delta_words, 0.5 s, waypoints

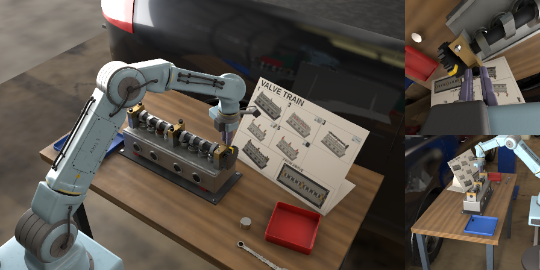R 78 836 976, 1 100 0, -54 1 84, 12. Base. Camera 1030, 0 64 77, 100 0 0

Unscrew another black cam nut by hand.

R right 2 away 2 ccw 29 close 12 B500501500
